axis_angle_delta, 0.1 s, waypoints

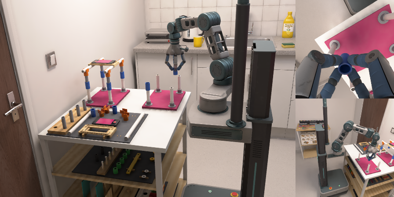R 338 -400 1004, 0 0 -100, 97 26 0, 22, tips 0 -20 156, 21 0 156, 0 21 157, -20 0 157. Base. Camera -64 1465 1578, 28 -88 -38, -96 -29 -6

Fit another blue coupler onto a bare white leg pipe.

position: -1.2 -3.2 0.3; rotation: 0.42 -0.82 -0.39 0.4; gripper: 0.8; thumb: 0.0 1.1 -0.5; index: -1.6 0.0 -0.8; middle: 0.0 -1.8 -0.9; ring: 1.8 0.0 -0.9
base: 0.0 0.0 0.0
